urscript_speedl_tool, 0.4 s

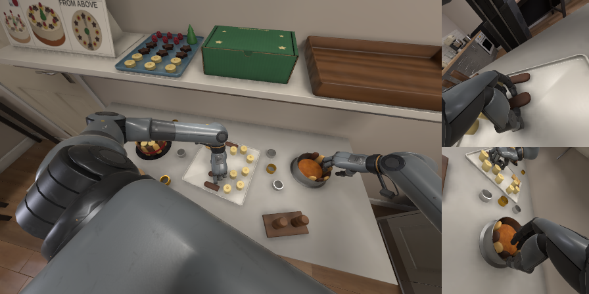R 465 562 262, 17 98 14, -78 5 62, 27, tips 17 25 124, 26 69 125, 6 68 125, -13 40 66. L -19 657 284, 0 100 0, -16 0 99, 13, tips 17 -25 108, 26 -65 109, 6 -43 75, -13 -40 67. Base. Head 30 56. Camera 660, 0 83 56, 100 0 0

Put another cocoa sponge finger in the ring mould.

speedl(in_tool([0.033, 0.183, -0.122, -0.28, 0.49, 0.82]), a=5) # right
rq_move(183) # right
set_thumb([0.000, 0.000, 0.000]) # right
set_index([0.000, 0.000, 0.000]) # right
set_middle([0.000, 0.000, 0.000]) # right
set_ring([0.000, 0.000, 0.000]) # right
speedl(in_tool([0.000, 0.000, 0.000, 0.00, 0.00, 0.00]), a=5) # left
rq_move(229) # left
set_thumb([0.002, -0.008, -0.002]) # left
set_index([0.000, 0.006, -0.002]) # left
set_middle([0.000, 0.000, -0.011]) # left
set_ring([0.000, 0.000, -0.009]) # left
set_base([0.000, 0.000, 0.000])
set_head([0.00, 0.00])
